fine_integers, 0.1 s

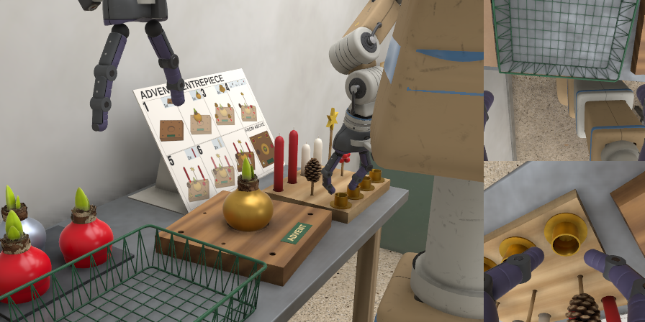R 270 -360 71, 20 -15 -97, 62 79 0, 36, tips 0 -27 146, 0 26 147. L 372 171 337, 0 0 -100, 0 -100 0, 126, tips 0 75 146, 0 -74 147. Base. Camera -11 650 464, 44 -84 -31, -89 -46 0
26965,-35977,7143,9451,27351,-1170,3593,0,-2673,14588,0,2580,14676,37186,17138,33709,-31409,0,32,12610,0,7456,14602,0,-7401,14657,0,0,0

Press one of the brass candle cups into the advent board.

26928,-35905,5383,9439,27346,-1127,2658,0,-2162,14589,0,2069,14677,37208,17153,33700,-31416,-1,21,12610,0,7456,14602,0,-7401,14657,-15,9,-3
